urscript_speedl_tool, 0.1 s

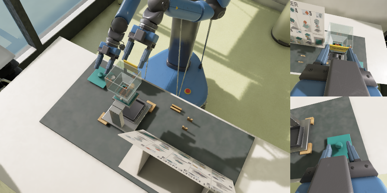R -213 1001 744, -41 63 -66, -85 0 52, 50. L -48 748 591, -41 62 -67, -85 1 53, 59. Base. Camera 1806, 0 86 51, 100 0 0

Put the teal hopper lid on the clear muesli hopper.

speedl(in_tool([-0.009, 0.001, 0.078, -0.06, 0.00, 0.05]), a=5) # right
rq_move(120) # right
speedl(in_tool([-0.028, 0.000, 0.025, 0.00, 0.00, 0.00]), a=5) # left
rq_move(122) # left
set_base([0.000, 0.000, 0.00])
